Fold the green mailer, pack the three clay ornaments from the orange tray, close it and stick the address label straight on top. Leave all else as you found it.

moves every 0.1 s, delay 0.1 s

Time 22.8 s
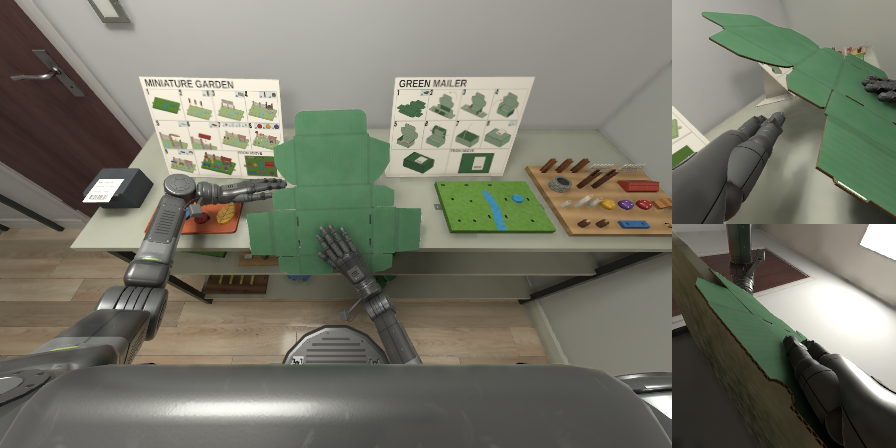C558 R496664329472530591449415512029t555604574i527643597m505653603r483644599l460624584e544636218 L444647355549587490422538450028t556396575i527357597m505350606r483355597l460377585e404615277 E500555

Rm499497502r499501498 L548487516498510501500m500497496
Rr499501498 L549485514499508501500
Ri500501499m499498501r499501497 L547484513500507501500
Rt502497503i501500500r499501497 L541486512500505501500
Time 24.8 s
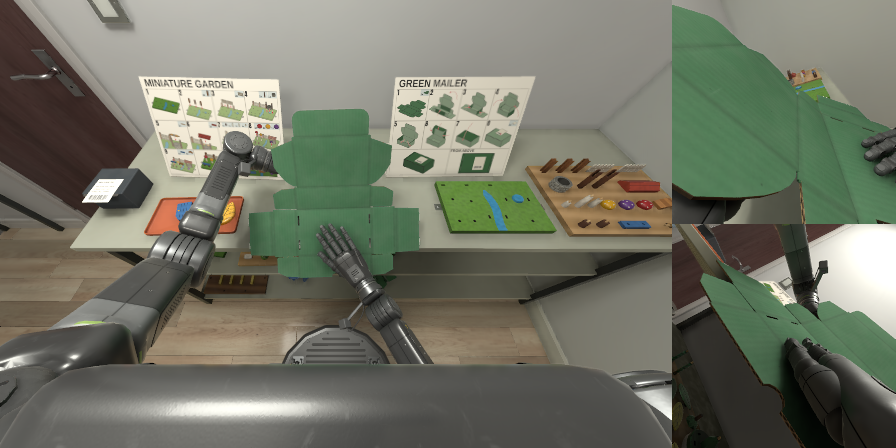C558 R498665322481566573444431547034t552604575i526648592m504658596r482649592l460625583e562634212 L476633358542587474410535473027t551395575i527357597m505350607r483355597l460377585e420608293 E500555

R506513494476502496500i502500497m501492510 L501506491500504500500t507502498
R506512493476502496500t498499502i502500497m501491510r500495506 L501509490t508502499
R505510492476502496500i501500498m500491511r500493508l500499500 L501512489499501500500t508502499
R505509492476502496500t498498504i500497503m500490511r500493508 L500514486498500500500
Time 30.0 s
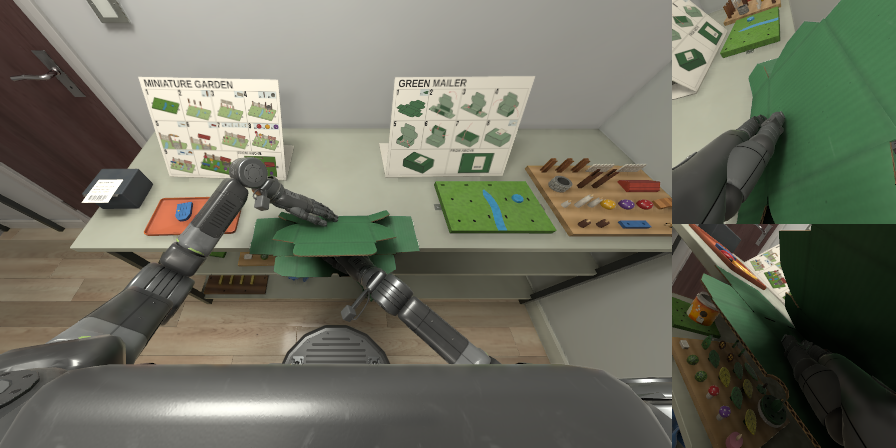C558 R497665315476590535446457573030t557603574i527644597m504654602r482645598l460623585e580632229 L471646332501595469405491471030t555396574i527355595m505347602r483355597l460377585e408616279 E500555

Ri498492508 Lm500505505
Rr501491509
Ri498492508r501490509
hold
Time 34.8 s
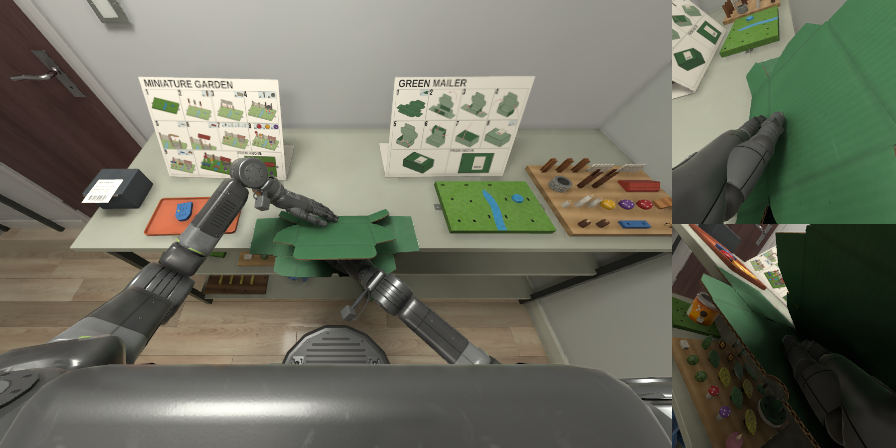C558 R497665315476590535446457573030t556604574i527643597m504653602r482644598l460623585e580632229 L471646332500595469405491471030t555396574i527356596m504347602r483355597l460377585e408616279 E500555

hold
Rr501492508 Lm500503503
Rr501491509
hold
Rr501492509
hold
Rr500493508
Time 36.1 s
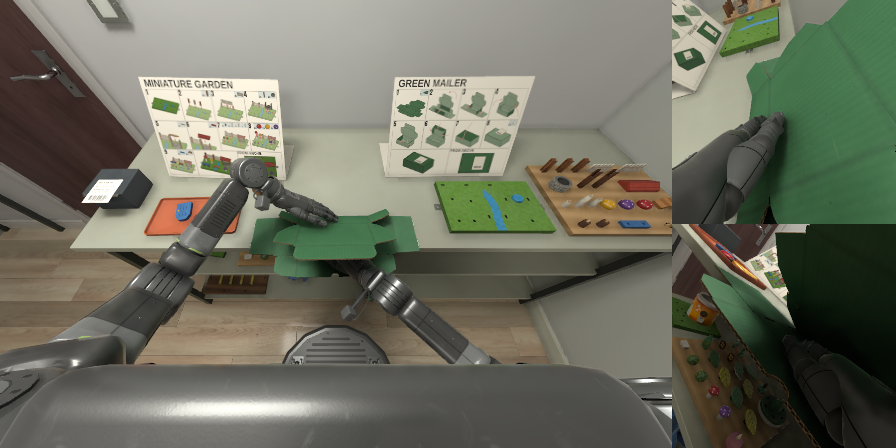C558 R497665315476590535446457573030t556604574i527643597m504653602r482645598l460623585e580632229 L471646332500595469405491471030t555396574i527356596m504347602r483355597l460377585e408616279 E500555

R502517490492502495500r501489509 L495513491497504507500
R502517487492503495500r501492507 L495513489497505507500
Rr501493506 L495512491
Ri499491510r501493507
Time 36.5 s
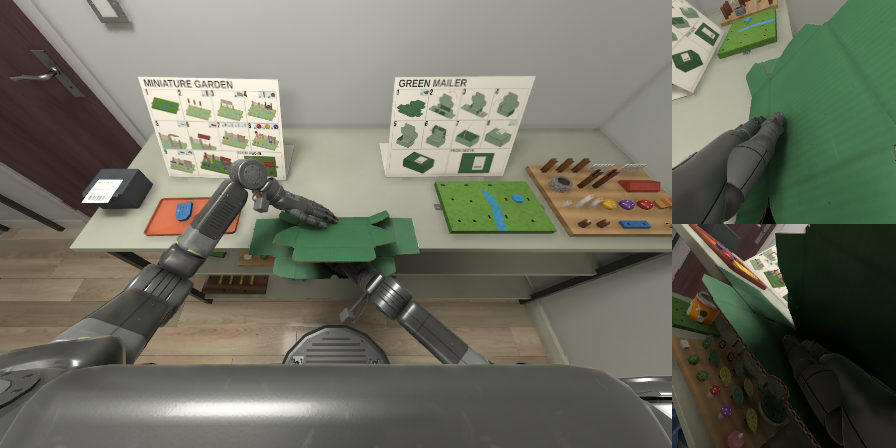C558 R496665313476591535448458574030t556604574i526644597m504653602r482644597l460623585e578632226 L471646330500595469404491473030t555396574i526356597m504347602r483355597l460377585e407616278 E500555

Rm502483516r501492508 Li499527520m501502503
Li500527520
Ri500492509 L496508496496503506500m502502503
L497498498496502504500i500526520m502501502
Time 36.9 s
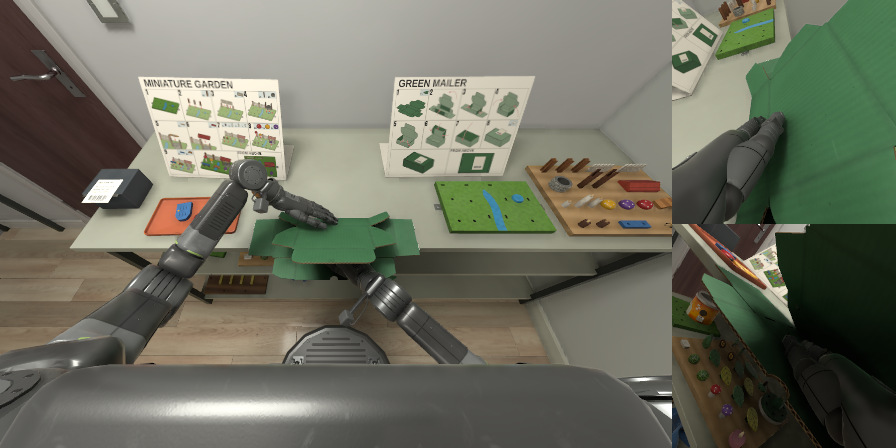C558 R496665313476591535448458574030t556604574i526644597m505654602r483645597l460623585e578632226 L471646330500595469404491473029t555396574i525357597m504347603r483355597l460377585e407616278 E500555

Ri499491509 L497494500496502499500
Ri499490510r500491509 L496499500496501493500i502521516m501498498
Ri499491509 L497506502496501487500i503519512m499498498
Ri499492508m501483515 L501507508497501484500i503514508m499498497
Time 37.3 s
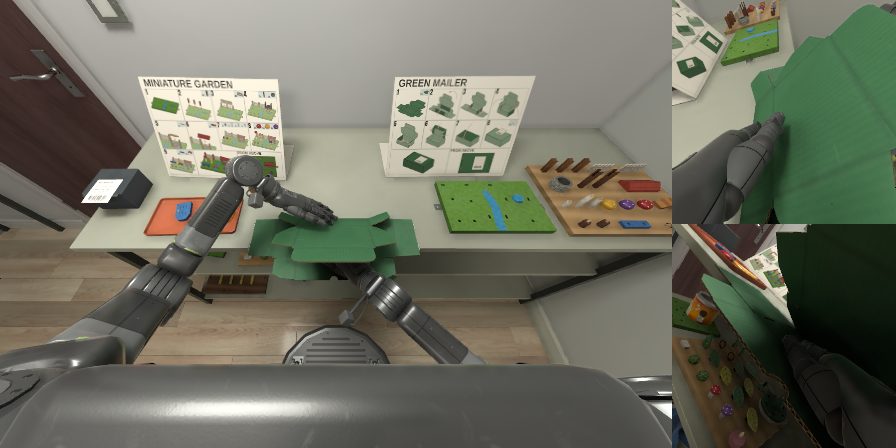C558 R496665313476591535448458574030t556604574i527644597m505654602r483644598l460623585e578632225 L471643330509593465404499472022t555396574i524371610m505347603r483355597l460377585e407617277 E500555

L505505518499502484500i503510506m499498497
Rm501483515r500492509 L507501529502503484500i502504502m500498497
Ri500491508 L508499539505503485500i501498499m500498497
Rr500493508 L507500547506502487500i500494496
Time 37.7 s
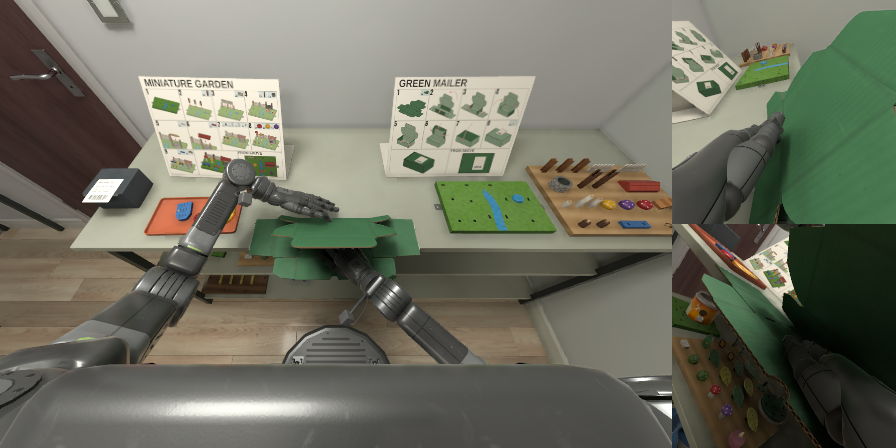C558 R497665313477591535448458574030t556604574i526644597m504654602r482645598l460623585e579632225 L474644338531588465406522475017t555396574i527380616m504348604r483355597l460377585e414616282 E500555

R503514498493501496500i500491509 L505506550506499491500i499487491
R500507502495501498500i500490509r500494507 L501515547506494495500i499485489
R500498503496500499500i499490509m501483515r499492507 L489517535506491499500i499488491
R503486499495500497500i499493507r499495505 L469510517506491501500i500491492
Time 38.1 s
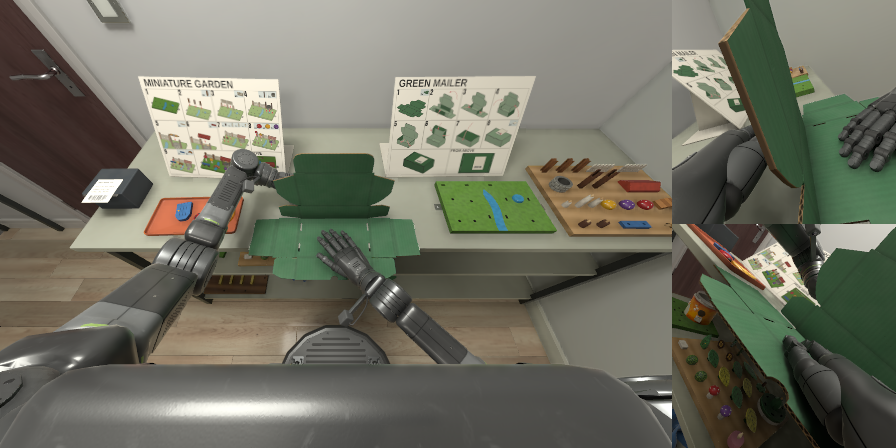C558 R496664313476590536449456574026t556604574i527640600m505650606r483642601l460623585e578632225 L475648358542587473410535473025t555396574i527364605m504349605r483355597l460377585e422608293 E500555

R509476498493498495500m500487511 L453502502506492502500i500494494
R515467500492492494500i500503498m499488508r500504496 L447498493506493502500
R520463506492487494500i500507494m499499500r500505495 L447497491506494503500i500497496
R523465512493484494500i500507493m499512491r500505494 L449498490507495504500e465504475
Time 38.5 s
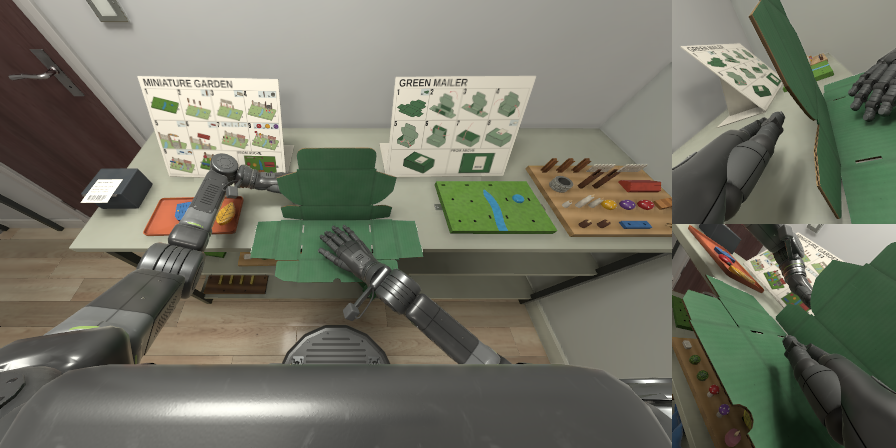C558 R501653313479594527441466573017t556604574i526637603m505634618r482640603l460623585e590627238 L456649359542589486413536467028t555396574i527357598m504349605r483355597l460377585e409612284 E500555

R522468515494482494500i500505495m499514489r500503496 L450499489509497505500
R522468516495482494500m499512489 L450500487512499506500
R521469516495483495500m500507492 L454501487512500506500i500499498
R519471514495484496500 L461501488511500506500
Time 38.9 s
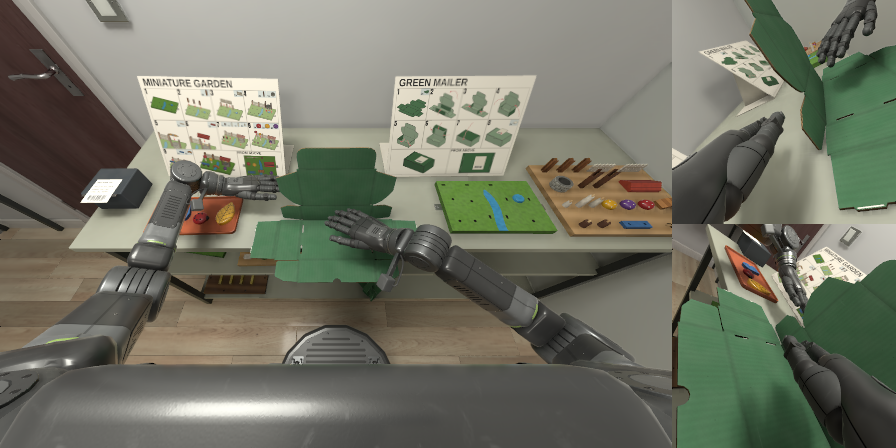C558 R510640318483597515422477558028t556604574i526644597m504650605r482644598l460623585e603611258 L434649355536593501411534469028t555396574i527357598m504349605r483355597l460377585e396612273 E500555

R515478510496488497500m500502498 L473501491508500504500
R508488505 L487500495
hold
Li500498497
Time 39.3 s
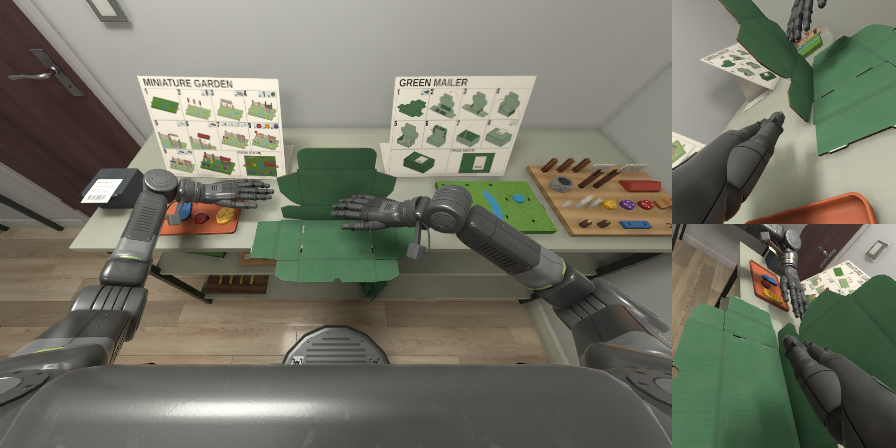C558 R515632322485598508413483547030t556604574i526644597m504653602r482645597l460623585e607605264 L424649353532594510410533472027t555396574i526358600m504349605r483355597l460377585e392612268 E500555

R500500499500500500500
L500500500
hold
R499500499
hold
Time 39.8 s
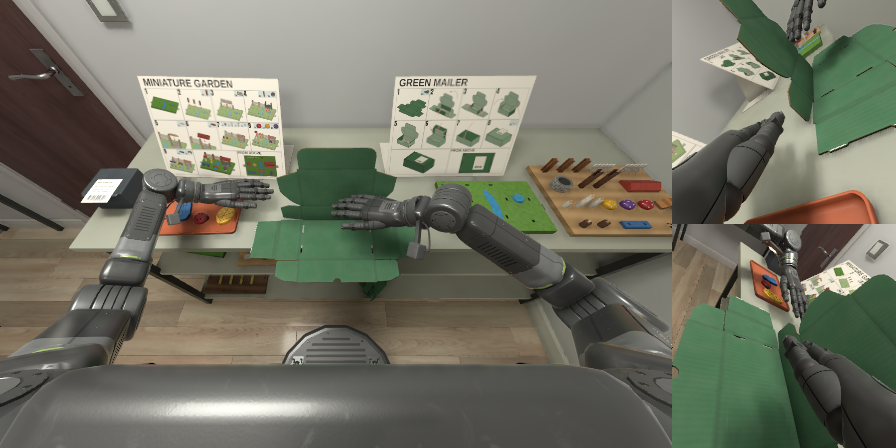C558 R515632322485598508413483547030t556604574i526644597m504653602r482645597l460623585e606605264 L424649353531594510410533472027t555396574i526359600m504349605r483355597l460377585e392612269 E500555

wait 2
Rt502499501i500499501
Rt517484510i499491509m500495505r501494507l500499501
Rt521456528i499480518m501484514r502460522l501486511
Rt502427543i498472521m502468520r505414509l510444516
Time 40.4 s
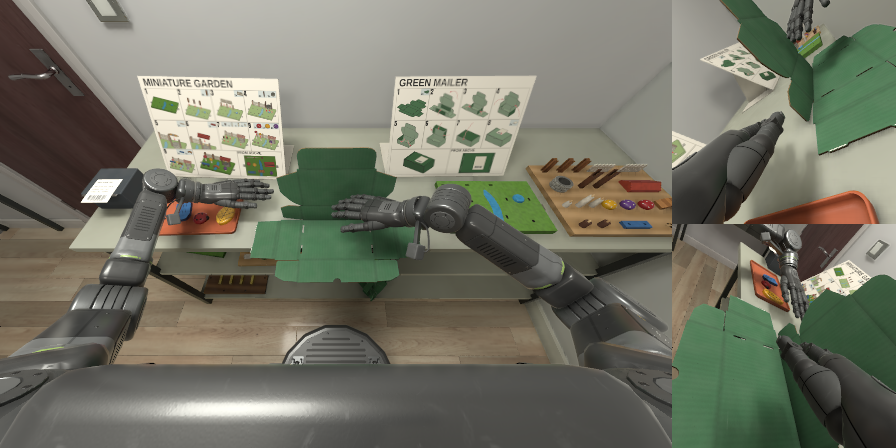C558 R515633322485598508413483547038t572587586i526634607m505647609r483632609l460619589e606605264 L424649353531594510410533472027t555396574i526359600m504349605r483355597l460377585e392612269 E500555

Rt461412540i498473517m502466517r507408465l517421488
Rt442426522i499483509m501471509r506443447l515438461
Rt454458505i499491504l512477462
Rt478481497l504499483
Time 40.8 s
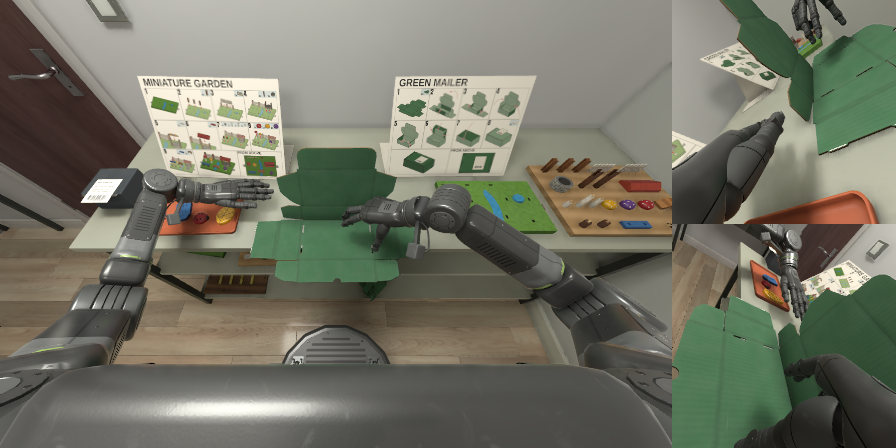C558 R515633322485598508413483547096t524494625i524608624m506608626r490540570l478539565e606605264 L424649353531594510410533472027t555396574i526359600m504349605r483355597l460377585e392612269 E500555

Rt491493498r500500496l502500495
R499501501500497499500t496505500i500492501m500494499l501500497 L500499492500499501500
R495505505499490497500t498505501m500489500r500500499 L500500476500497501500
R492508509499484495500t499507501i500493501m500495500l500500499 L500501460500495500500
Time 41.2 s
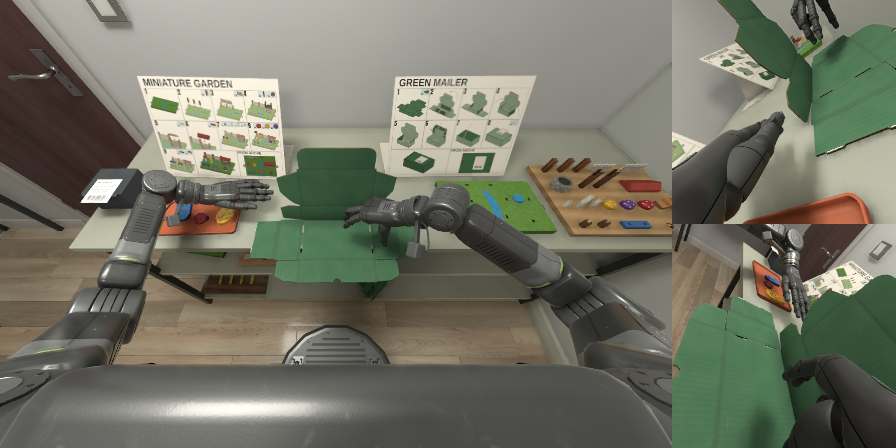C558 R514634323486599507410485542092t515493624i523599625m506601625r490540566l479539560e605605266 L424649349530595510410532470027t555396574i526359600m504349605r483355597l460377585e390614264 E500555

R491508510499482494500i500497500m500495500 L500502449500494499500
R492508510498482494500t500502500 L503502446500493499500
R492509510498482494500m500498500 L508502446501493499500
R492514510499483495500 L514504448501493498500
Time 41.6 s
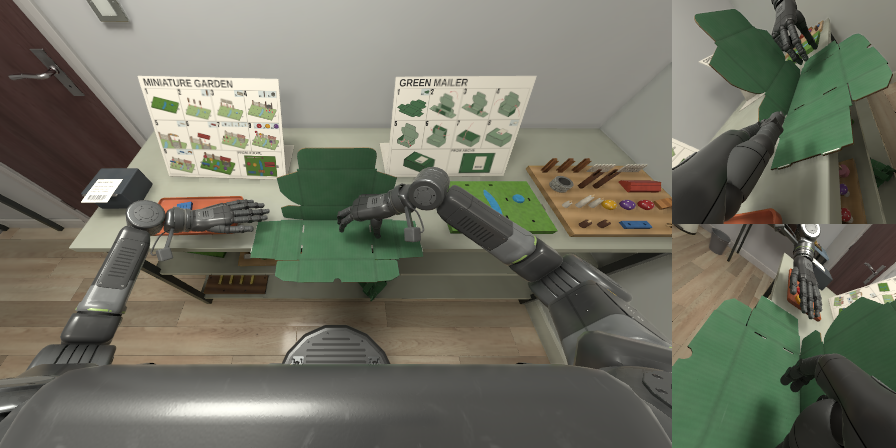C558 R511638327494600502402494517084t515497625i523596625m506596625r490540566l479539560e597604278 L425650327530594514414533461027t555396574i526359600m504349605r483355597l460377585e385617238 E500555

R493523508499486496500t500499499 L521506450501493498500
R496528506499490496500t500503501i500497501m500497500l500500499 L526506451501494497500
R500526502500495495500t500501500i501500500m500499500l501500500 L526506453501494497500
R501519501501498496500l501500500 L527507452501494497500
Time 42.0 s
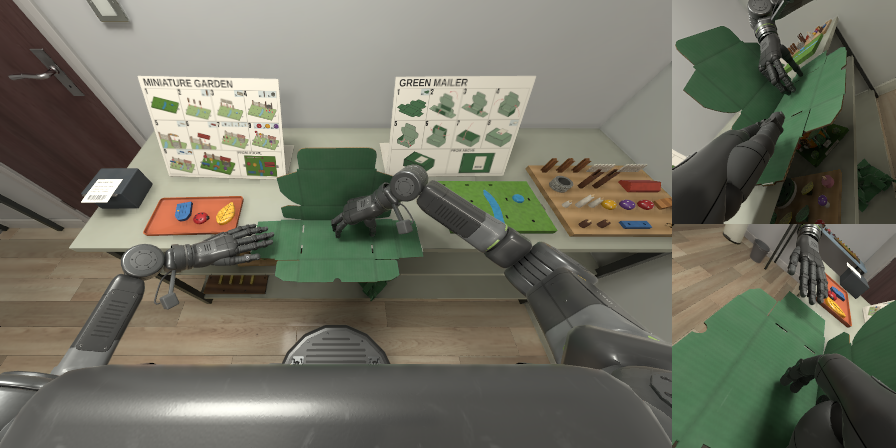C558 R509647330500600500400500501082t516497625i524595626m507594624r490540566l479539559e591605282 L435653307532593519420537454027t555396574i526359600m504349605r483355597l460377585e388617213 E500555

R503514499500500497500m500503501l500500501 L527507453501494498500
Ri500501500 L528507455501494498500
Ri500501500 L529508458501494497500
Rt500501500m499504502 L534509461501494497500
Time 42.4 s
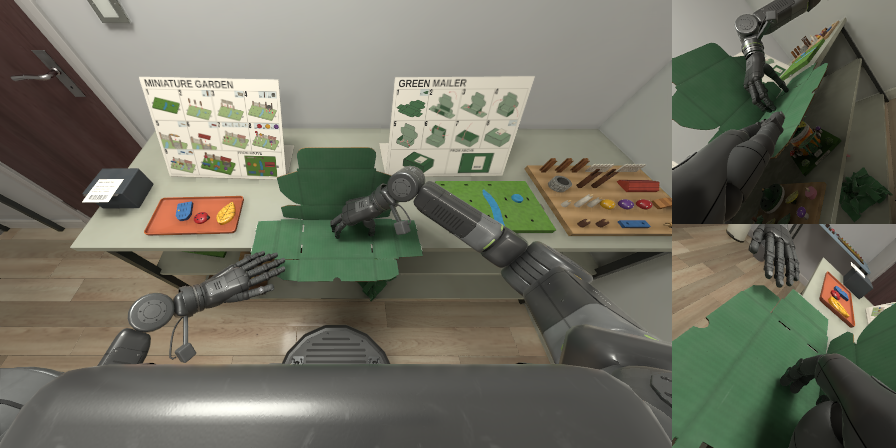C558 R508647331499600501400499501082t515497624i524595625m507594624r490540566l479539560e590605283 L446656287533591524426541447027t555396574i526359600m504349605r483355597l460377585e398613191 E500555

Ri500502500 L539511468502495497500
L544513474502496497500
Rm499505502 L547514480502496497500e541497477
L545513484502497497500e539498482
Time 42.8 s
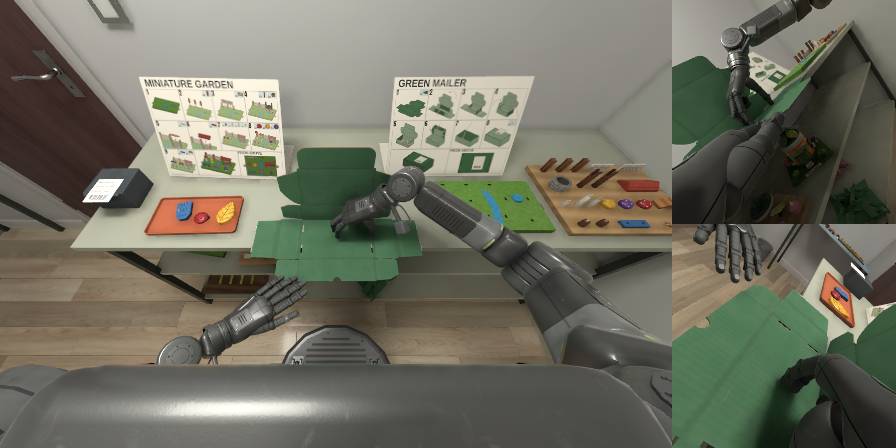C558 R508647331499600501400499501082t515497624i523595626m506594624r490540566l479539560e590605284 L464661275535589530432546443027t555396574i526359600m504349605r483355597l460377585e414611178 E500555

Rt499501500m499505502 L538511488501497497500e521497489
Rm499506502 L527508492e503497495
L512504496e496497498
Ri500499500
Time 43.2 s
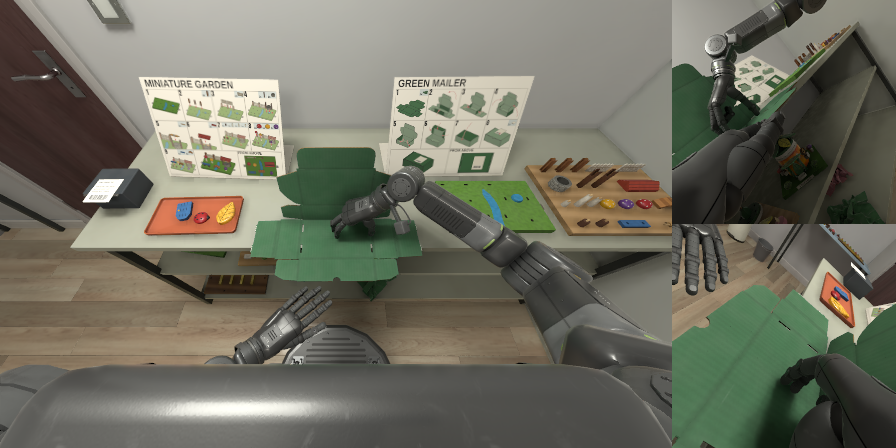C558 R508647331499600501400499501083t515497624i523597625m506594624r490540566l479539560e590605284 L476665271536588532434548442027t555396574i526359600m504349605r483355597l460377585e419610175 E500555

Rm499507503 L499499501
L500499502500500500500
Rm499508503
Rt499502500
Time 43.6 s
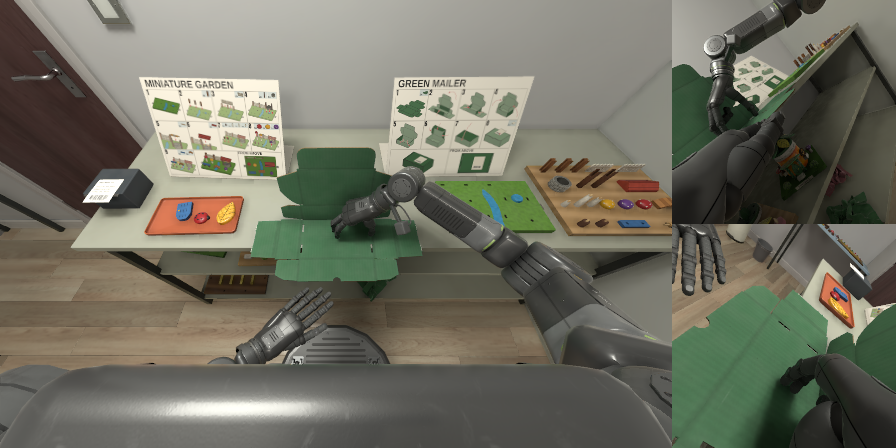C558 R508647331499600502400499501082t515497624i523596625m506594625r490540566l479539560e590605284 L476665271536588532434548442027t555396574i526359600m504349605r483355597l460377585e419610175 E500555

Rm499509502
hold
Rm499509502 L498499502
Rm499510502
Rt499501501
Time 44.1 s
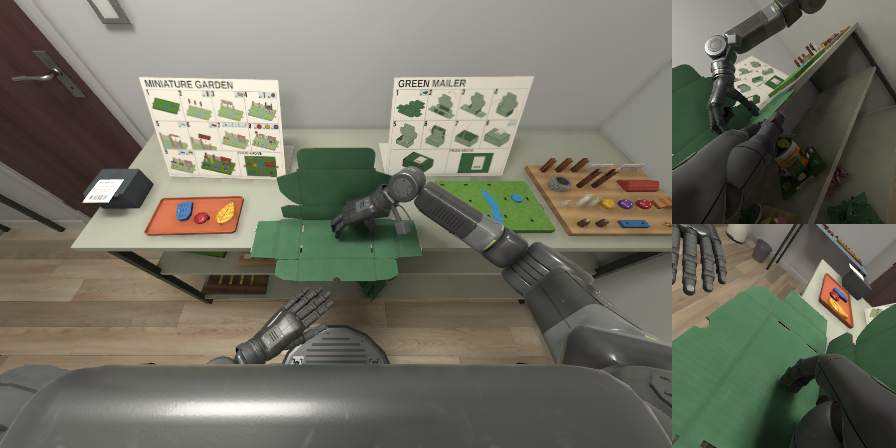C558 R508647331498600502400498501082t515498624i523596625m507595625r490540566l479539560e590605283 L475665271536588532434548442027t555396574i526359600m504349605r483355597l460377585e419610175 E500555

Rm499510501 L499500501
hold
hold
Rm499511501 Le481498505
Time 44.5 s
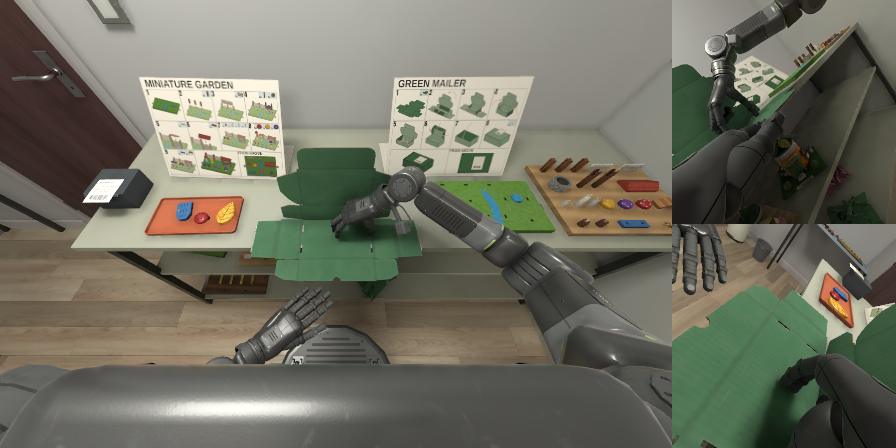C558 R508647331499600502400499501082t515498625i523596625m507595625r490540566l479539560e590605284 L475665271536588532434548442027t555396574i526359600m504349605r483355597l460377585e419610175 E500555

Le462497513
Le456496518
Rt499500499 Le459496520
Rt499499499m498511501 Le465496520
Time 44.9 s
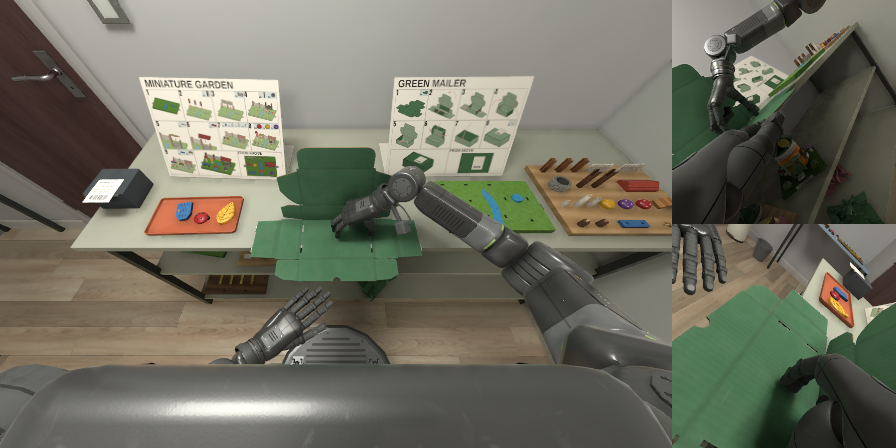C558 R509647331499600502400499501082t515498625i523596625m507595625r490540566l479539560e590605284 L475665271536588532434548442027t555396574i526359600m504349605r483355597l460377585e403609182 E500555

Rm498512501 Le471496518
Le477496516
Le481497514
Le485497512
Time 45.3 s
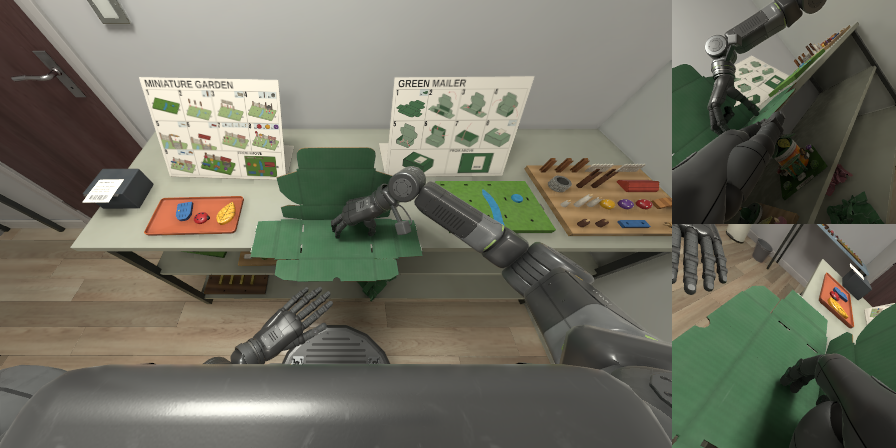C558 R509647331499600502400499501082t515498624i523596625m507595625r490540566l479539560e590605283 L475665271536588532434548442027t555396574i526359600m504349605r483355597l460377585e393608189 E500555

Le488498509
Rm498513500 Le490498508
hold
Rt499499500 Le493498506
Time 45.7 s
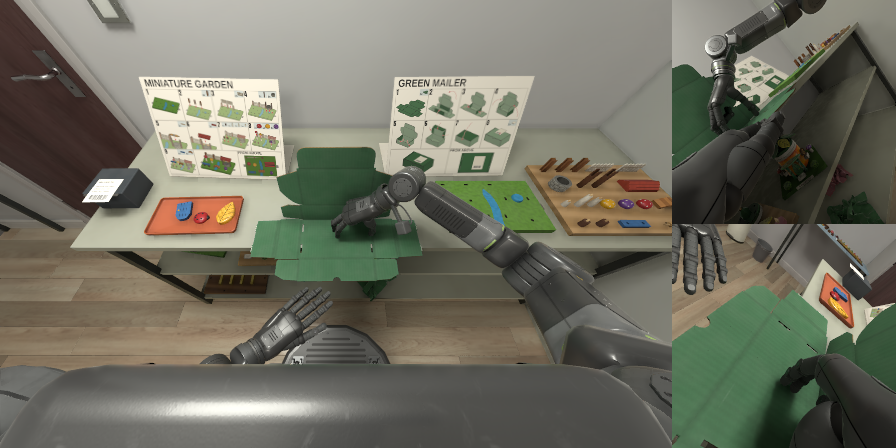C558 R509647331499600501400499501082t515498624i523596625m506595625r490540566l479539560e590605283 L475664271536587532434548442027t555396574i526359600m504349605r483355597l460377585e389607193 E500555

Rm498513501
Le493498506
hold
Le495498505
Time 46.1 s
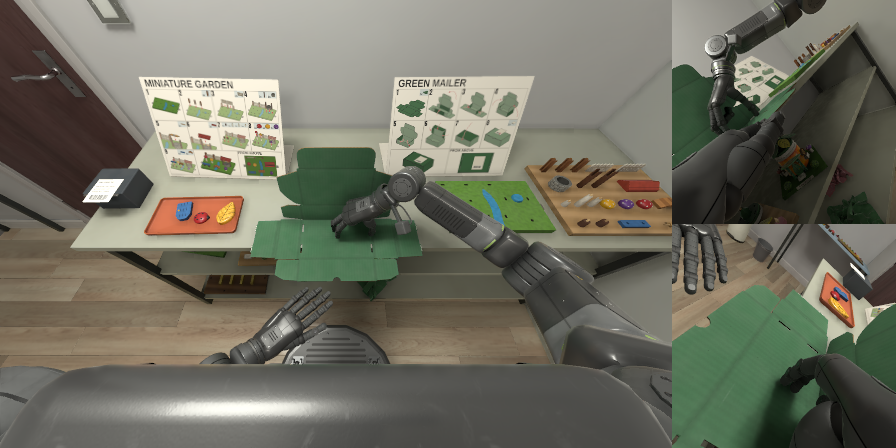C558 R509647331499600501400499501082t515498624i523596625m506595625r490540566l479539560e590605283 L475664271536587532434548442027t555396574i526359600m504349605r483355597l460377585e387607196 E500555

Rm498514501
Rt499498500 Le495499506
hold
Le496499504
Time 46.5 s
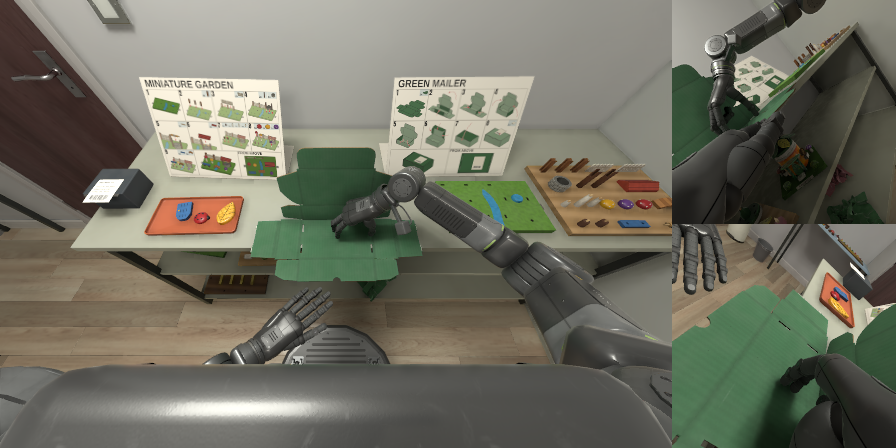C558 R509647331499600501400499501082t515498624i523596625m506595625r490540566l479539560e590605284 L475664271536587532434548442028t555396574i526359600m504349605r483355597l460377585e385607198 E500555

hold
Rm498515501 Le496498504
L501502502e497501505
L510509503e507510504
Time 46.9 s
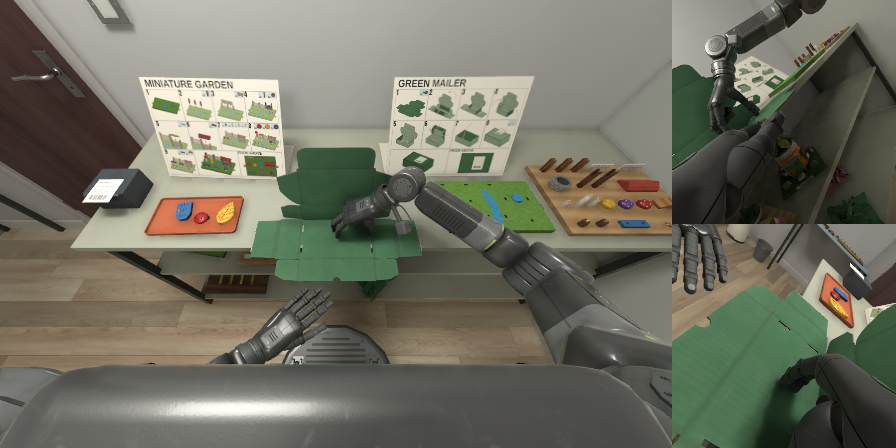C558 R509647331499600502400499500083t515498624i523596625m506595625r490540566l479539560e590605283 L476665271536587532434548442028t555396574i526358600m504349605r483355597l460377585e383607200 E500555

L520516504e518519502
L528519507e525525504
L529518511500499500500e526525508
L525509517
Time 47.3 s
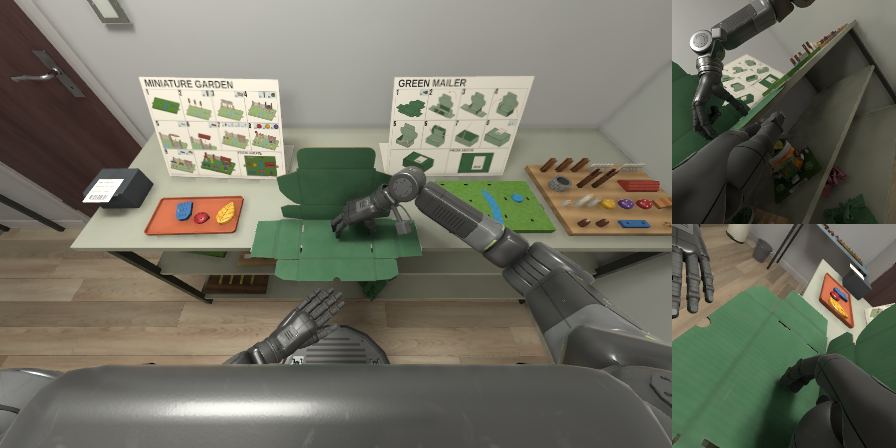C558 R509647331499600502400499500083t515498624i523596625m506596625r490540566l479539560e590605283 L486672273536588532435548442028t555396574i526358600m504349605r483355597l460377585e392616203 E500555

L520500522
Rm498515500 L516497524
Rt500498500 L516493522
L517483510499500501500
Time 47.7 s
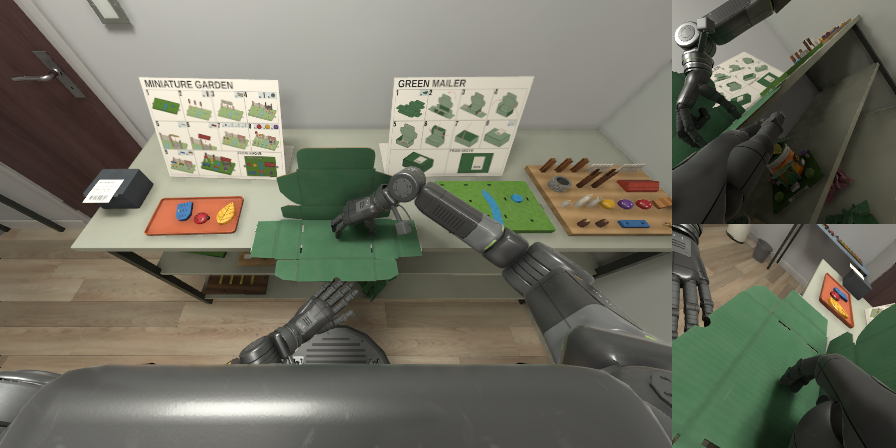C558 R509647331499600502400499500083t515498625i523596625m506596625r490540566l479539560e590605283 L494671282536588532435548442028t555396574i526358599m504349605r483355597l460377585e396623213 E500555

L516472500497500503500r500500501
L512465501494500506500
Rt500503500i500498500m500500501l500500499 L507463508491500510500r500497497
Rt501508501i500496501m501492501r500500498l500500498 L501465516489501513500i501498497r500501500
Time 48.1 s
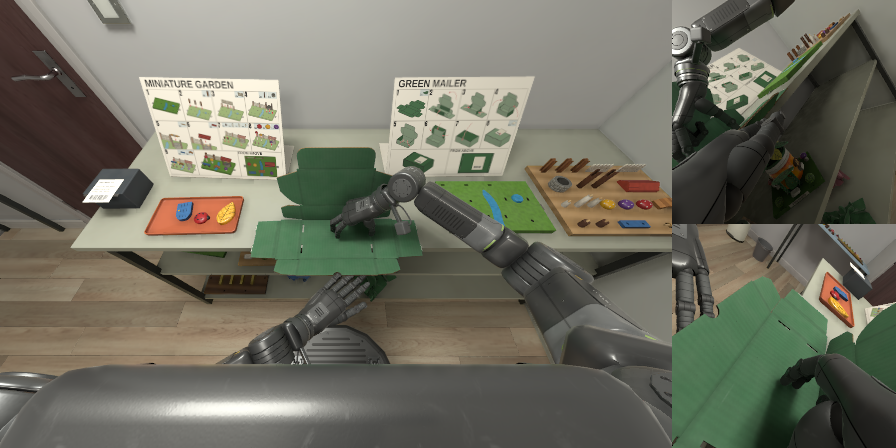C558 R509647331499600502400499501087t515497625i523595625m505603625r490540566l479539560e590605283 L499659282527593525431537437028t555396574i526358599m504349605r483357600l460380589e398626222 E500555

Rt501515502i500493501m501488501r500500497l501500497 L496468521487501514500
Rt501518502i500492501m501487501r500500497 L490472524487501514500r499498497
Rt501516502i500493501r500500497l501501497 L487476525487501515500
Rm500490501r500500497 L484480526487500515500l496494493
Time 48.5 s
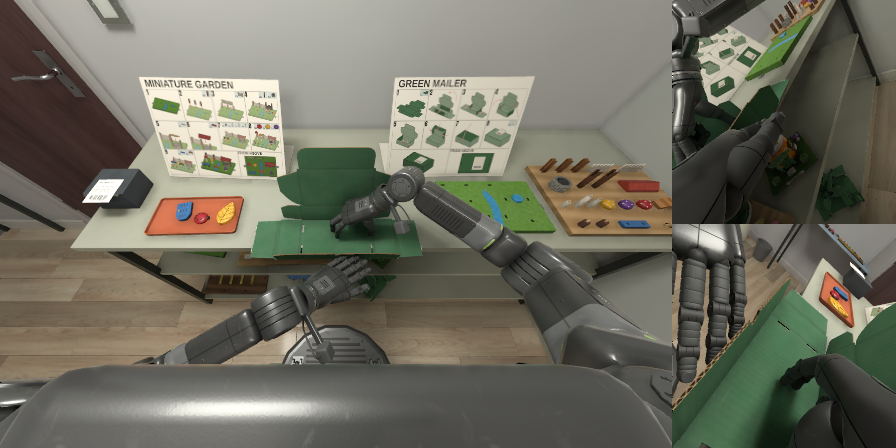C558 R508647331500600501400500501082t515499625i524594626m506599625r490540562l479540557e590605284 L495648289507600506425509434027t555396574i527359600m504349605r485357599l463380588e405629244 E500555

Ri500494501r500500497l500500498 L483484525487499515500r496497497e514494554
Rt500511501i500495501m500493501r500500497l500500498 L483488525488499514500r495497497l496497495e513491550
Rl500500498 L485492524488498513500r495497497l498499498e514491541
Rt501510501r500501498l500501498 L491496515492498508500r494499498l500501502
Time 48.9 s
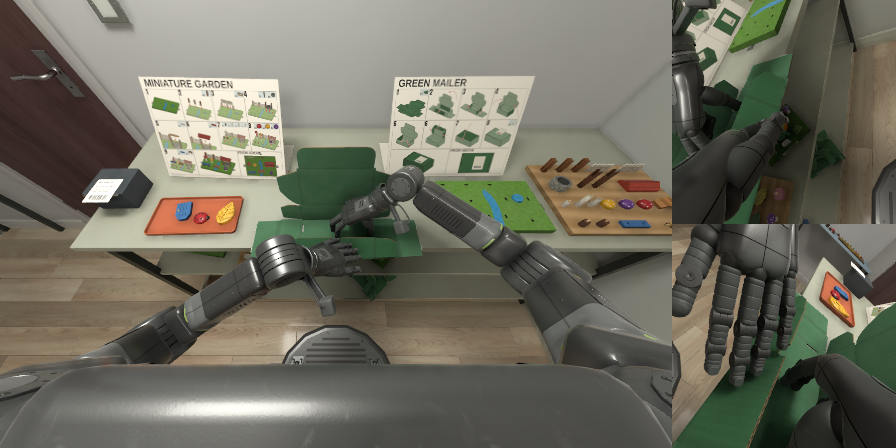C558 R508647331500600501400500501081t515500625i524594626m506598625r490540559l479540554e590605283 L489643297487599489425483436027t555396574i527359600m504349605r487353595l459375582e411626264 E500555

Rr500501498l500501498 Lr493498498l501502503
hold
Lr492501501l501501501
Rt501511501r499501499l500501499 L498503505r492502501
L498509504r491502502
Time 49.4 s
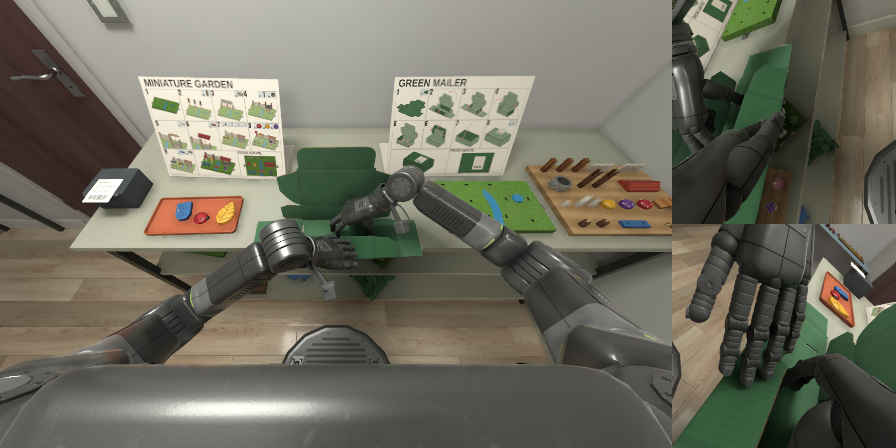C558 R508647331500600501400500501081t515500625i523594626m506598625r491541557l478541552e590605283 L488642298485598487425480436027t555396574i527359600m505349605r487352594l460377585e412626266 E500555

L496516503r491502502
Rt501510501r500502499 L496520503r490504505
L496522503r490506507
L496519504m499499498r490507508
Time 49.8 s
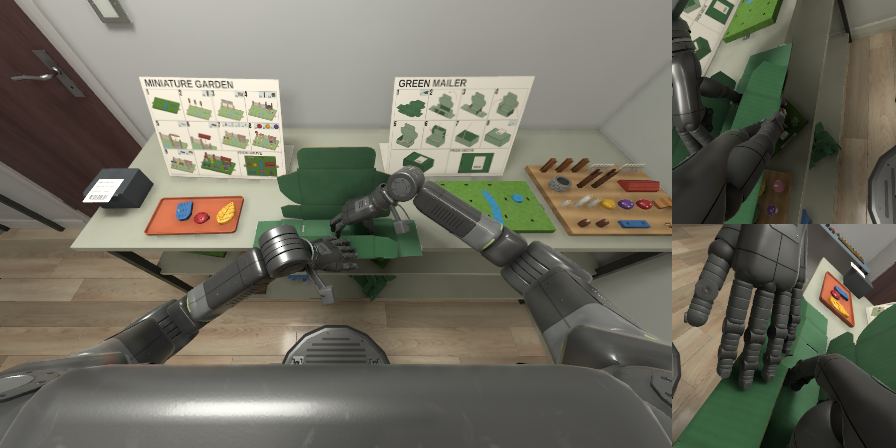C558 R508647332500600501400500501081t514500625i523594626m506598625r490543556l478542551e590605284 L488645298488599491425485436029t555396574i527359600m505347602r484350590l460377585e409626262 E500555

Lr490508509
Lm499500499r491511512
Lr491512513
Lm499499498r491513514
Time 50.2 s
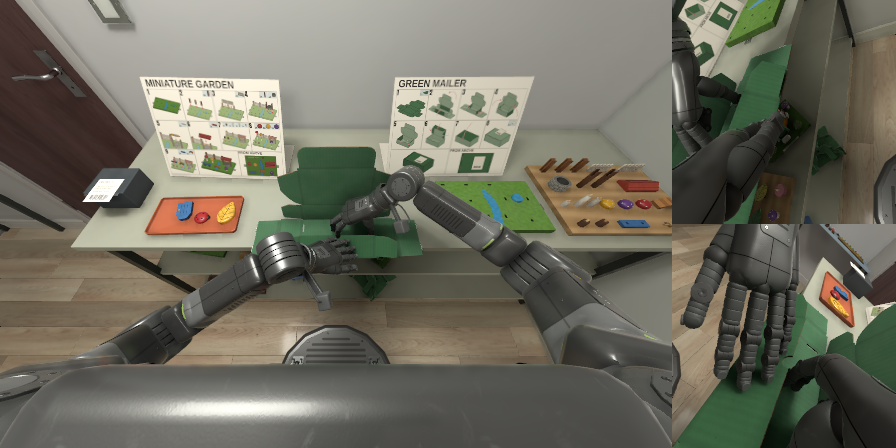C558 R508647332500600501400500501081t514500625i523594626m506598625r490543556l478542551e590605284 L488646298490599494424488436029t555396574i527359600m505346602r483349590l460377585e408626261 E500555

Lm499499498r491513515
Lm499499497r491514515
Lm499499497r491515515
Lm499498495r491515515
Lm500497494r491514514
Lm499496492r491515515
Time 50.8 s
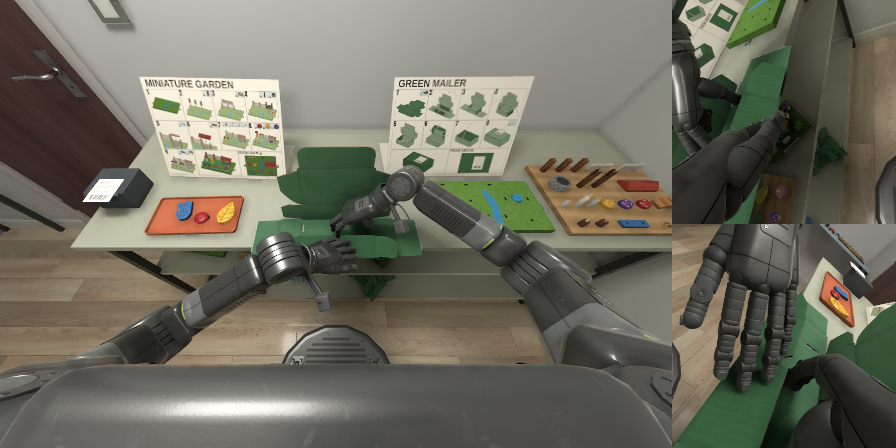C558 R508647332500600501400500501081t514500625i523594626m506598625r490543556l478542551e590605284 L488646298490599494424488436029t555396574i527359600m505345600r482350590l460377585e408626261 E500555

Lm499499497r492516517
Lm500500502r492517518
Lm501504506r492518518
Lm501504506r492519519
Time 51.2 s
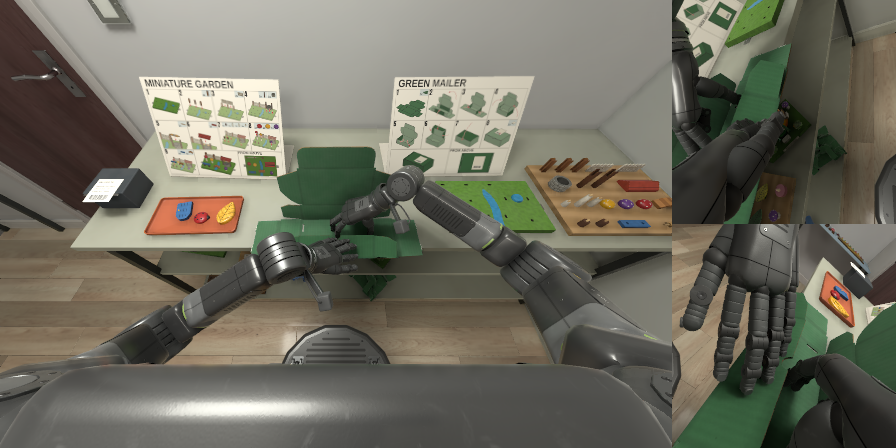C558 R508647332500600501400500501081t514500625i523594626m506598625r490543556l478542551e590605284 L488647298489599494424488436030t555396574i527359600m504343597r482350590l460377585e408626261 E500555

Lm500502502r492520519
Lm500501502r493521520
Lm499502502r493522520
Lm499502503r493522521
Lm499502503r493523521
Lm499502503r494524522
Lm499502503r494526522
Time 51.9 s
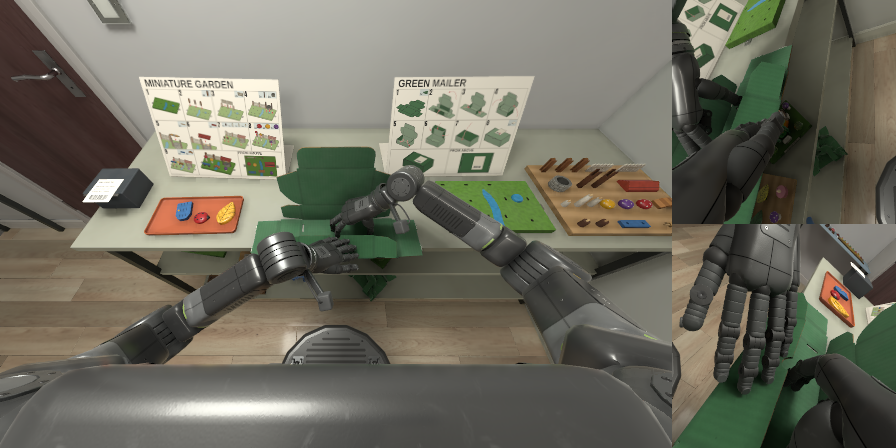C558 R508647332500600501400500501081t514500625i523594626m506598625r490543556l478542551e590605284 L488646298489599494424488436029t555396574i527359600m505346601r481351593l460377585e408626261 E500555

Lr495526523
Lm499501501r495527523
Lr495528523
Lr495528522
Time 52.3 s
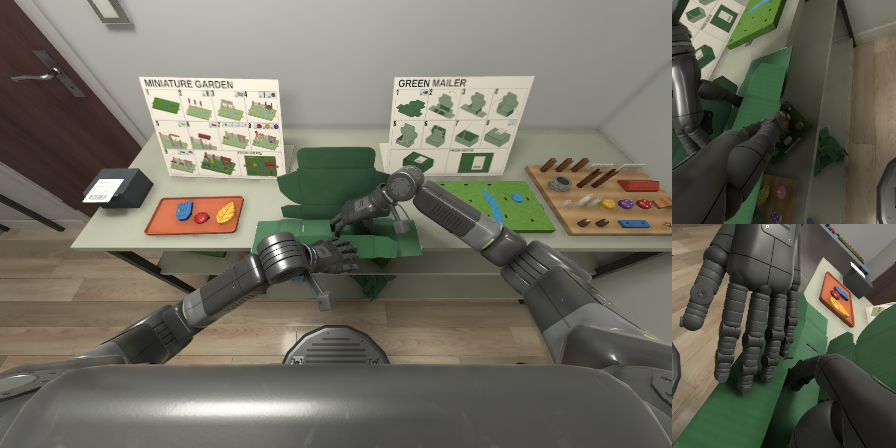C558 R508647332500600501400500501081t514500625i523594626m506598625r490543556l478542551e590605284 L488646299490599495424489436028t555396574i527359600m504347603r482354596l460377585e408626261 E500555

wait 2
Lm500500499r495528522
hold
Lm500499499
Lr496528521
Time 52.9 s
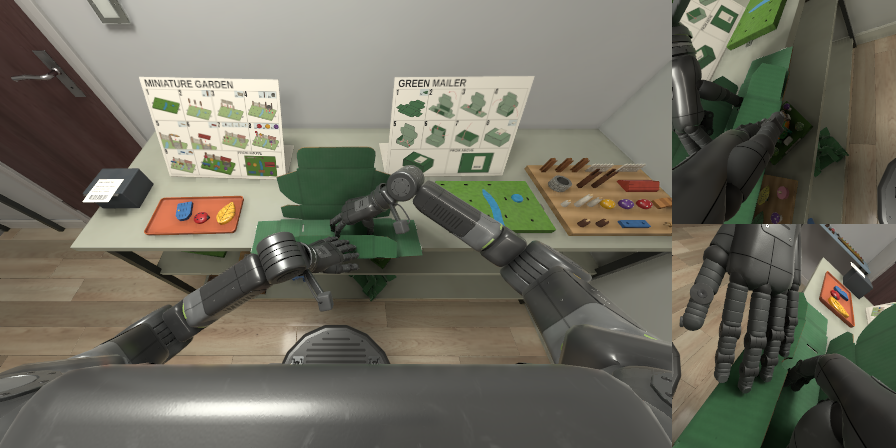C558 R508647332500600501400500501081t514500625i523594626m506598625r490543556l478542551e590605284 L488646299490599495424489436029t555396574i527359600m504346602r482355597l460377585e408626261 E500555

hold
hold
hold
hold
hold
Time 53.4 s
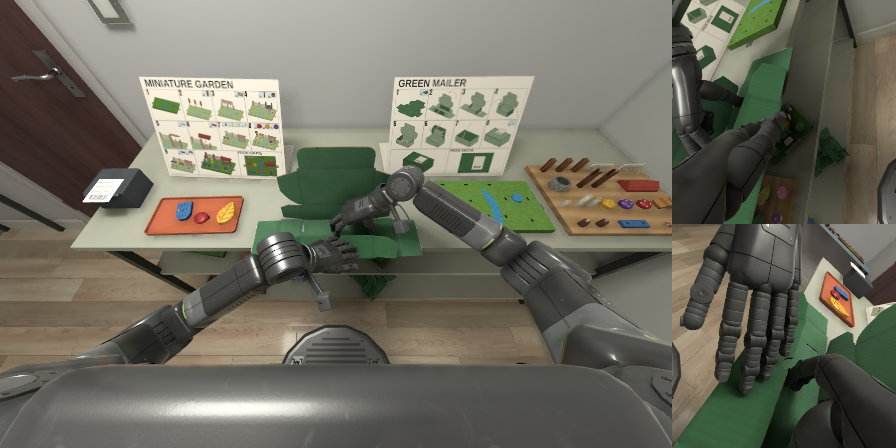C558 R508647332500600501400500501081t514500625i523594626m506598625r490543556l478542551e590605284 L488646299490599495424489436029t555396574i527358600m504346602r483356599l460377585e408626261 E500555

hold
Lr495526519
hold
Lr495525519
hold
hold
hold
Lr495524519
hold
Lr494524518
hold
hold
hold
Lr494523518
Lr494523517
hold
hold
Lr494522517
hold
hold
hold
hold
hold
Lr494521517
hold
hold
hold
hold
hold
hold
hold
hold
hold
Lr493521517
hold
Li500498497
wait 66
L496501504
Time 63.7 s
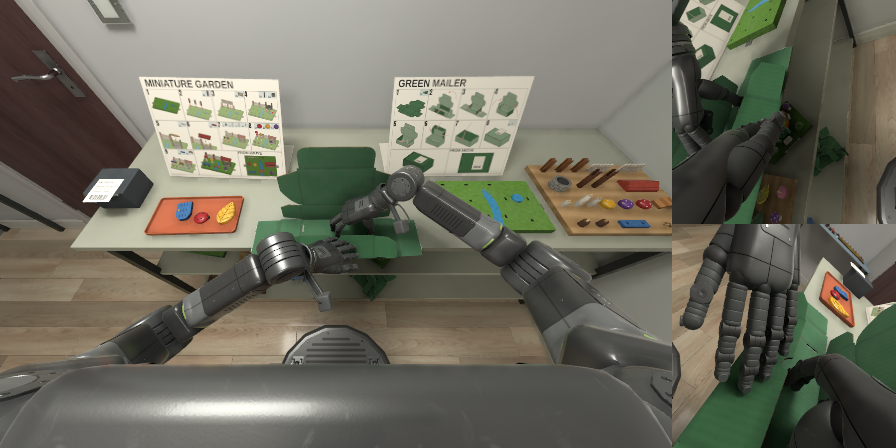C558 R508647332500600501400500501081t514500625i523594626m506598625r490543556l478542551e590605284 L488646299490599495424489436029t555396574i527358599m504346602r482355597l460377585e408626261 E500555

L498490503492496505500
L503494496498496499500
L509505486504497492500r496513508
L513513480508498488500r498506503
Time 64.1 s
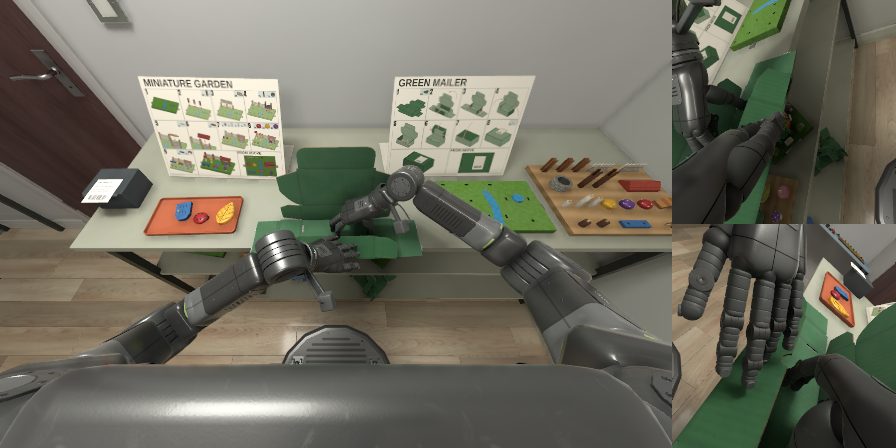C558 R508647331500600501400500501081t515500625i524594626m506598625r490543556l478542551e590605283 L490643295494600496425493434029t555396574i527358599m504346602r476376614l460377585e408627258 E500555

Ri500496500 L515515480510499487500r498501501
Rt500509500i500496500 L514515483509499488500r501494497
Rm500494501 L508513485507501491500r505486491
L487511489504507495500r506485489
